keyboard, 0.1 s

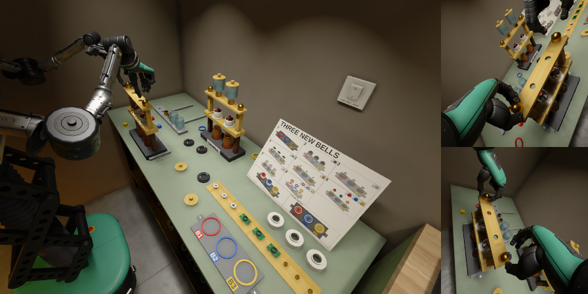R -304 343 774, 1 100 0, 16 -1 99, 37, tips 15 21 124, 24 73 125, 6 74 125, -10 40 66, -21 39 60. L -439 387 958, 0 100 1, -99 0 -12, 19, tips 16 -27 124, 24 -61 125, 7 -62 125, -10 -43 56, -22 -41 51. Base. Camera 1443, 3 62 78, 100 -4 0

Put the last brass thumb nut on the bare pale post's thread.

R> d1 f7 e1 z3 L> x15
